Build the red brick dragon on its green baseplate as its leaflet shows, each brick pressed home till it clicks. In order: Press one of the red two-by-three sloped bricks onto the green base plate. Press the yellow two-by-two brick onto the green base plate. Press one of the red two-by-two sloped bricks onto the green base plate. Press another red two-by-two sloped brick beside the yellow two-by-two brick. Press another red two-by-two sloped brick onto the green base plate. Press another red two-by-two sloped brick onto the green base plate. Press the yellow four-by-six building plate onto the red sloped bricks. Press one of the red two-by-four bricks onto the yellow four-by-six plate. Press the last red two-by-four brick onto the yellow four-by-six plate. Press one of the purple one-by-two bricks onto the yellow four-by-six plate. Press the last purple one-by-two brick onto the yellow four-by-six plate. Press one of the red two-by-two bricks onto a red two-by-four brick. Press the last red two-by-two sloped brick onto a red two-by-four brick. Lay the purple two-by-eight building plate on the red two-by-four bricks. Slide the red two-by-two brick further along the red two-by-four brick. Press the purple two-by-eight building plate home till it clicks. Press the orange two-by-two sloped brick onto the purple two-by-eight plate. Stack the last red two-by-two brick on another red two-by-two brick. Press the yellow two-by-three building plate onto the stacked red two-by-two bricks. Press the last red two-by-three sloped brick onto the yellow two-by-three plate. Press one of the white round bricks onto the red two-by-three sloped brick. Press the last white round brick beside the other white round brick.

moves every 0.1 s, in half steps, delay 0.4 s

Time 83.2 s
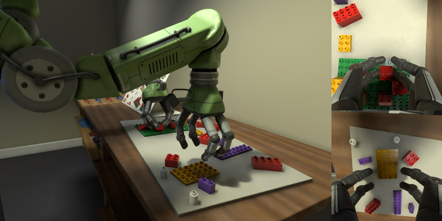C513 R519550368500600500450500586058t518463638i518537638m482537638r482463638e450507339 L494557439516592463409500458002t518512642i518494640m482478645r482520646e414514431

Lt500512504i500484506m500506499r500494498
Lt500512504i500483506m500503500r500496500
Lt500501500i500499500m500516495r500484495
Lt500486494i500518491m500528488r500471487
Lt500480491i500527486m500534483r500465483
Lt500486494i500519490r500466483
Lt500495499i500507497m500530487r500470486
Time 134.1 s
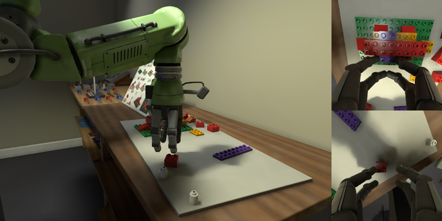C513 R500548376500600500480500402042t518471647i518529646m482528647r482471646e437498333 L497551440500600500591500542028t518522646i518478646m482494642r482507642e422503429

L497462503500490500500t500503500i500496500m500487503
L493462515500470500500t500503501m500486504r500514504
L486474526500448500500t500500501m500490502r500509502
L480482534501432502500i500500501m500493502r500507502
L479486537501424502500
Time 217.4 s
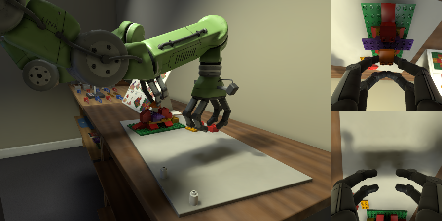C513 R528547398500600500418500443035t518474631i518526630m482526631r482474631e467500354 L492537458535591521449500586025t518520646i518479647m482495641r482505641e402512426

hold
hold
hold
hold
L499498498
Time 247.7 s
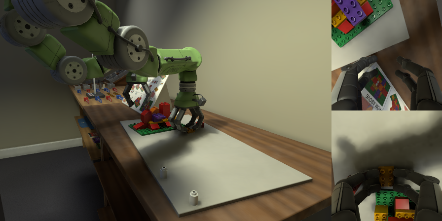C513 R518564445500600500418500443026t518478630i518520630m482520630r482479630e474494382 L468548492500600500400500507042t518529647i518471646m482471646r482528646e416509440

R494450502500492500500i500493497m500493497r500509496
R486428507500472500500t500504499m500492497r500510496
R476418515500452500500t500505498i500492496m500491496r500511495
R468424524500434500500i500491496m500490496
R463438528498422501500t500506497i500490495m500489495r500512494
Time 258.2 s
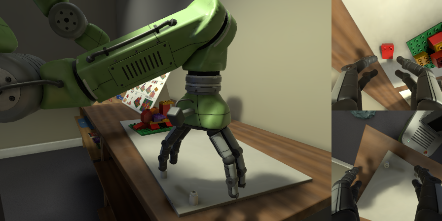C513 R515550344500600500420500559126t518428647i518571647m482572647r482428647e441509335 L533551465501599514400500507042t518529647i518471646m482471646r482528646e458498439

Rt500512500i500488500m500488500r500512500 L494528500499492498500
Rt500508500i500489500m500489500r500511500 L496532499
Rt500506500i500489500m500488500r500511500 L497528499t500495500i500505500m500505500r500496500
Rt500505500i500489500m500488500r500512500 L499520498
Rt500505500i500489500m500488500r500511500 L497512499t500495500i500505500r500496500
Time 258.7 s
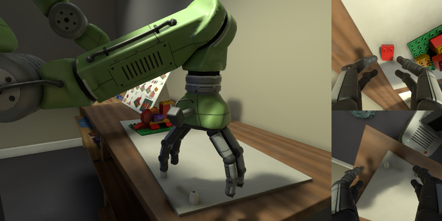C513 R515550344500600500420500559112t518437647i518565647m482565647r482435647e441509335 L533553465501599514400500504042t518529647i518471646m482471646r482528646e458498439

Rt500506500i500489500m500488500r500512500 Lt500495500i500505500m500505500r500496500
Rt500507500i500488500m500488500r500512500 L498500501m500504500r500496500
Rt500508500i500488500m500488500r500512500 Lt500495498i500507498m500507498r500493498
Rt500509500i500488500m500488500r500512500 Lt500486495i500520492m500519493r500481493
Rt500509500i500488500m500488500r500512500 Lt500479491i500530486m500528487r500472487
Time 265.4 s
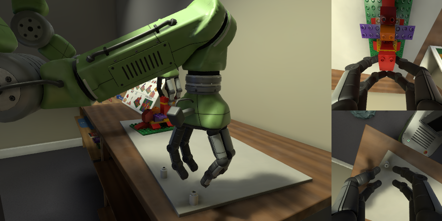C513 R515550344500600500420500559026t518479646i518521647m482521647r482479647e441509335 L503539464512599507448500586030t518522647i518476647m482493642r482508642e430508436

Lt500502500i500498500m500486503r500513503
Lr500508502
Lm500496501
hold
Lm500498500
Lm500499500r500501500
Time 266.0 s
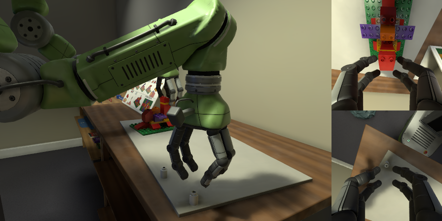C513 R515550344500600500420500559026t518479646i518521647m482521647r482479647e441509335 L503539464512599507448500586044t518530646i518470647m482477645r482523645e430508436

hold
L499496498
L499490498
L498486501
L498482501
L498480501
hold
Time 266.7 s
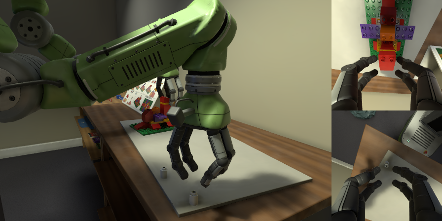C513 R515550344500600500420500559026t518479646i518521647m482521647r482479647e441509335 L504538464512599507448500586042t518529646i518471646m482471646r482529646e430508436

hold
hold
hold
R498514501 L495470510r500501500
R498528501499500498500 L488446525498500501500
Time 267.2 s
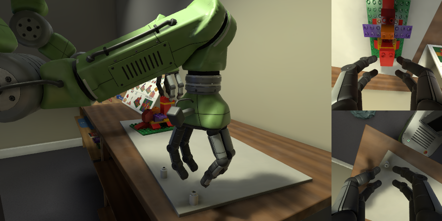C513 R515550344500600500420500559026t518479646i518521647m482521647r482479647e441509335 L504535464512599508448500586042t518529646i518471646m482471646r482529646e431506436

R497534499 L467446556496500506500
R500532500t500502501i500496500m500497500r500503500 L441468580494500508500
R498524501t500504501i500494500m500495500r500506500 L415496585494500508500
R498516501t500505500m500494500 L395520570494500508500
R497508499t500506500i500494500m500494500r500506500 L384538551497500510500
Rt500504498i500495498m500495498r500505498 L383546535497500510500
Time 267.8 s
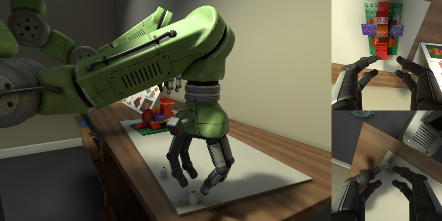C513 R515555344500600500420500559026t518479646i518521647m482521647r482479647e440511335 L501527470510599506448500586042t518529646i518471646m482471646r482529646e431500439

Rt500511496i500484494m500485494r500515494 L390552519496500508500
Rt500516493i500477489m500479490r500521490 L402554511498500505500
Rt500517493i500477489m500481491r500520491 L429554504499500504500
R498494501t500516493m500486493r500514493 L458546500
R499480504t500514494i500480490m500488494r500512494 L481528500
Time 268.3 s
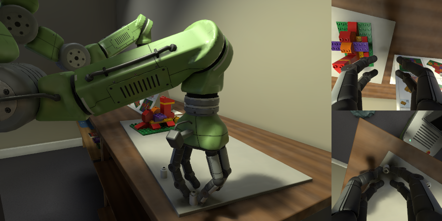C513 R515559344501600500420500559013t518485647i518514647m482514647r482487647e440513334 L475532487504600501448501586042t518529646i518471646m482471646r482529646e418499440

R497464516500502500500t500512495i500482492m500490495r500510495 Le490454489
R493458551500506500500t500511495i500483493m500492496r500508496 Le493450492
R488458587500508500500t500513494i500480491m500489494r500512494 Le493448492
R486462611500510500500t500521489i500470483m500479487r500521487 Le493448492
R485464620501512502500t500523488i500467481m500476485r500524485
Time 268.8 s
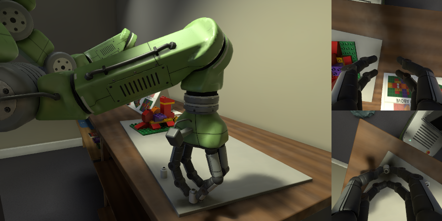C513 R515557344501600500419500559010t518487646i518513646m482506643r482495643e440512335 L459544488501600500448501586042t518529646i518471646m482471646r482529646e409506434

R486464624501512502500t500524488i500466480m500475485r500525485
R486466624503512501500
R486468624502512499500
R484468624502512499500
R484468624502512499500e532444555 Le493448492
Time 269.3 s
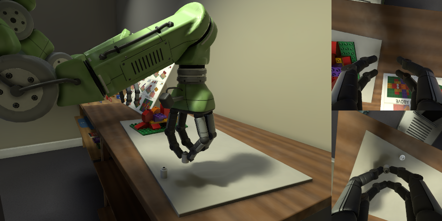C513 R512547366501600499424501565009t518487646i518512646m482505643r482495643e445509337 L459544488501600500448500586042t518529646i518471646m482471646r482529646e410506434

R484470624503512501500e529430558 Le493448492
R484470624504512501500 Le493448492
R486470624504512499500
R486470624502512499500
R486472624502512499500
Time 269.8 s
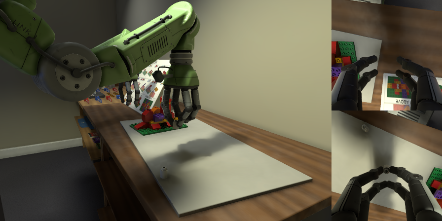C513 R509539399500600498432502573009t518487646i518512646m482505643r482495643e456502350 L459544488501600500448500586042t518529646i518471646m482471646r482529646e409506434

R487472625504512499500
R486472624504512499500
R488474610503512501500
R489478595503510501500
R493488570504508499500
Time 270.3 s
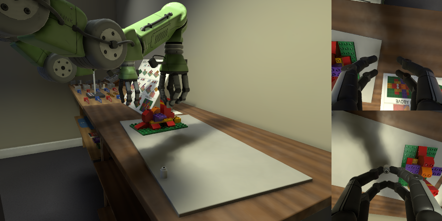C513 R505533428500600498439501579009t518487646i518512646m482505643r482495643e464492371 L459544488501600500448500586042t518529646i518471646m482471646r482529646e409506434

R496498544
R498504520
R501506504
R501504497 Le494450494
hold
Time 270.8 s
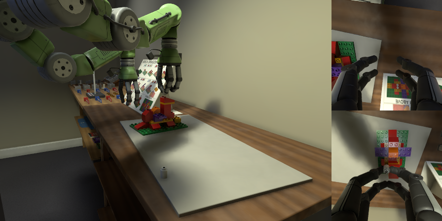C513 R502527458500600498448501585009t518487646i518512646m482505643r482495643e468482392 L459544489501600500448500586042t518529646i518471646m482471646r482529646e409506434

Le494450494
hold
hold
hold
hold
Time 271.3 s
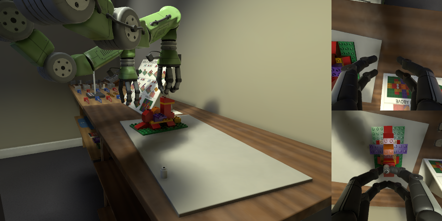C513 R502529461500600500448501585009t518487646i518512646m482505643r482495643e468482394 L459544488501600500448500586042t518529646i518471646m482471646r482529646e409506434

R500496494
hold
hold
hold
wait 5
R499502496
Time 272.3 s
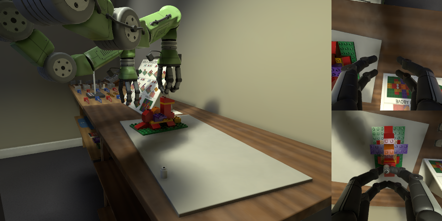C513 R502528461500600500448500585009t518487646i518512646m482505643r482495643e468482393 L459544488501600500448500586042t518529646i518471646m482471646r482529646e409506434

R497504497
R497504497
R499502498
R501502497
R501504497
R499504498
R499508496
R497512497
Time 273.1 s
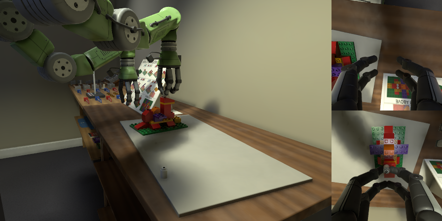C513 R502530461500600500448501585009t518487646i518512646m482505643r482495643e468482393 L459544488501600500448500586042t518529646i518471646m482471646r482529646e409506434

R496518495
R496520495
R497524492
R497526492
R497522492
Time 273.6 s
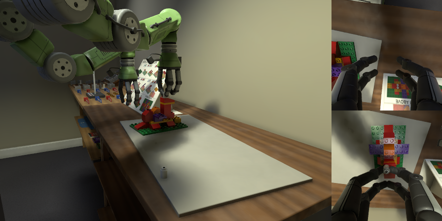C513 R502531461500600500448500585009t518487646i518512646m482505643r482495643e468483393 L459544488501600500448500586042t518529646i518471646m482471646r482529646e409506434

R498516494
R498508494
R499504496
R499500496
hold
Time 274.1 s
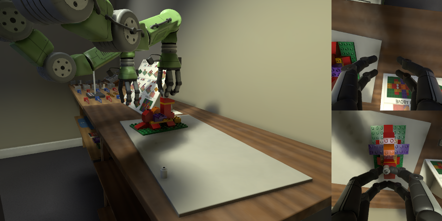C513 R502531461500600500448500585009t518487646i518512645m482505643r482495643e468483393 L458544488501600500448500586042t518529646i518471646m482471646r482529646e409506434

R499500496
hold
hold
R499498496t500513494i500482492m500487493r500513493
R499496496t501500500i500499500m500499500r500501500
Rt500499500i500501500m500501500r500499500
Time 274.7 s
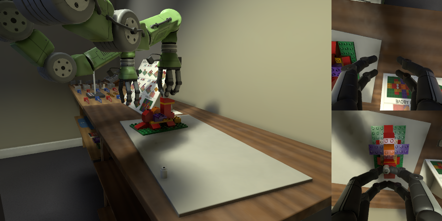C513 R502531461500600500448500585009t518487646i518512645m482505643r482495643e468483393 L459544488501600500448500586042t518529646i518471646m482471646r482529646e409506434

Rt500499500i500501500m500501500r500499500
R499496498t500499499i500501499m500501499r500499499
R499492496t500498500i500502500m500502500r500498500
R498476494t500495500i500505500m500508501r500492501
R497462486500496500500t500497500i500503500m500507502r500492502
R498464452500486500500t500497500i500504500m500509502r500490502
R497478414500476500500m500507502r500493502
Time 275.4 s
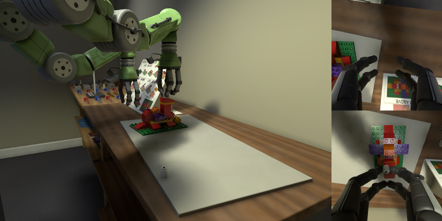C513 R502531461500600500448500585014t518485647i518514646m482507643r482493644e468483393 L459544488501600500448500586042t518529646i518471646m482471646r482529646e409506434

R495494387500470500500r500494501
R494506379498468501500t500499500i500502501m500504501
R494516379498468501500
R496520381498468501500
R497524382496466501500
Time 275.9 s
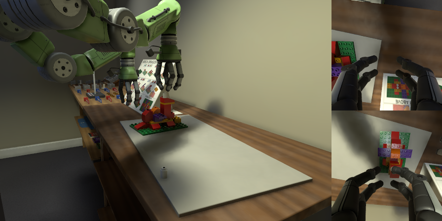C513 R502524452501600500440500580023t519480646i518519646m482517645r482483646e467484386 L459544489501600500448501586042t518529646i518471646m482471646r482529646e409506434

R496526381496466501500
R496530381498468501500
R494532381498468501500
R495536383498468501500
R495538383498468501500
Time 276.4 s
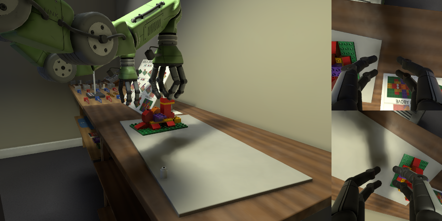C513 R500528422501600501420500560026t519479646i518521647m482521646r482479646e458491362 L459544488501600500448501586042t518529646i518471646m482471646r482529646e409506434

R494540386497468499500
R495544389497468499500
R495546402498472501500
R495546419498478501500
R496542446497486499500
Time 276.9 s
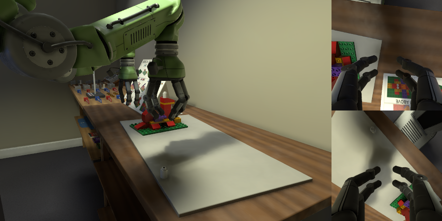C513 R499536392500600501406500535026t519479646i518521647m482521646r482479646e446496340 L459544488501600500448501586042t518529646i518471646m482471646r482529646e409506434

R497536467497490499500
R498524484
R500512494
hold
hold
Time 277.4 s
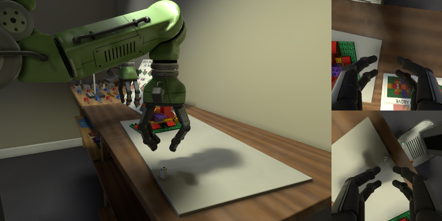C513 R498546370500600501401500514026t519479646i518521647m482521646r482479646e433499331 L459544488501600500448500586042t518529646i518471646m482471646r482529646e410506434

hold
hold
hold
R498500501
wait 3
R498512501
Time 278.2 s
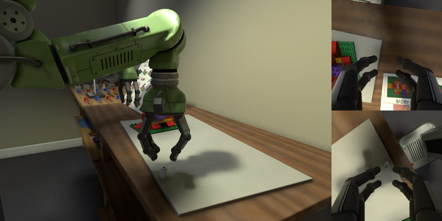C513 R498550367500600500401500511026t519479646i518521647m482521646r482479646e432500330 L459544488501600500448500586042t518529646i518471646m482471646r482529646e410506434

R498526501
R500534500
R499532498t500502500i500496499m500498500r500502500
R499524498t500505500i500494499m500496500r500504500
R499516498
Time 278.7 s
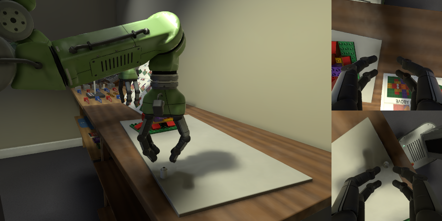C513 R498552368500600500401500511026t519479646i518521647m482521646r482479646e432500330 L459544488501600500448500586042t518529646i518471646m482471646r482529646e410506434

R497508499t500504500i500496500m500496500r500504500
R497504499t500504500i500496500m500496500r500504500
Rm500496500r500504500
Rt500501500i500499500m500499500r500501500
R499498498t500509496i500487495m500488495r500512495
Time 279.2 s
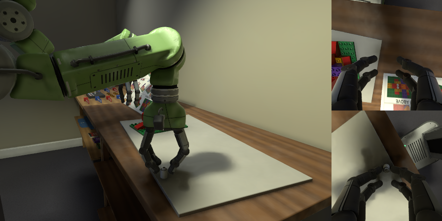C513 R499559368500600500401500511017t519484646i518516646m482517646r482483646e432503330 L459544488501600500448500586042t518529646i518471646m482471646r482529646e410506434

R499494498t500517491i500475487m500477488r500523488
R499478503t500520490i500471484m500474486r500525486
R498460511500498500500t500518491i500474486m500483491r500517491
R496446542500492500500t500518491i500473486m500483491
R494440574500486500500t500521490i500470484m500480489r500520489
R494440599500482500500t500522488i500468482m500478487r500522487
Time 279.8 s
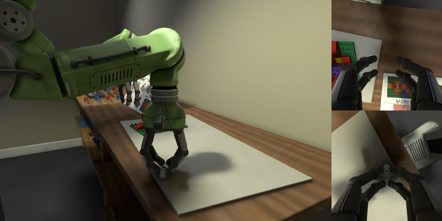C513 R498559368500600500401500511010t519487646i518513646m482506643r482494642e432503330 L459544488501600500448500586042t518529646i518471646m482471646r482529646e410506434

R495444612501478502500m500477487
R492448617503478501500t500523489r500522487
R490452618503478501500
R490456618502478499500
R493456619502476499500
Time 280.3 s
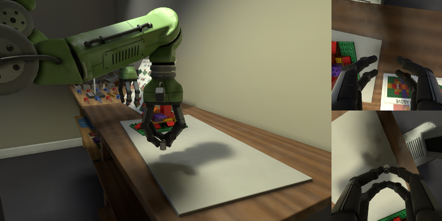C513 R498546381501600499400501503009t519488645i518513645m482505642r482495642e439499334 L459544488501600500448500586042t518529646i518471646m482471646r482529646e410506434

R493458619502476499500
R493462619503478501500
R492464622503478501500
R492466623502476499500
R492468622502476499500
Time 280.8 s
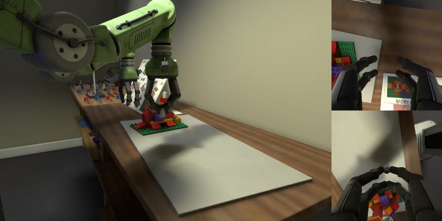C513 R496534413500600499402500482009t519488646i518513646m482505642r482495642e453492353 L459544488501600500448500586042t518529646i518471646m482471646r482529646e409506434

R493472619504478499500
R494478610504480501500
R495488595504482501500
R498504566504486499500
R499518539504492499500
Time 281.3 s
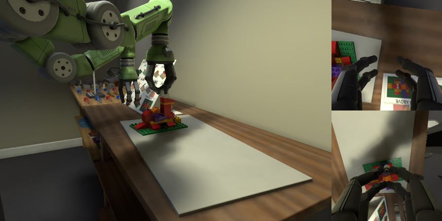C513 R494526442500600499407499464009t519488646i518513646m482505642r482495642e461481379 L459544488501600500448500586042t518529646i518471646m482471646r482529646e409506434

R501522515
R503518501
R501516497
R501514497
R499510498
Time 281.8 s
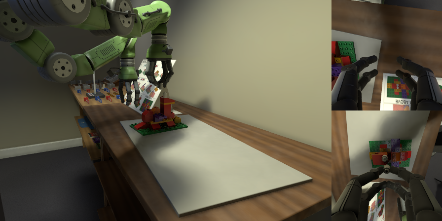C513 R493524467500600499414499450009t519488646i518513646m482505642r482495642e464473396 L459544489501600500448500586042t518529646i518471646m482471646r482529646e409506434

R499508496
R501504496
Re501480502
hold
hold
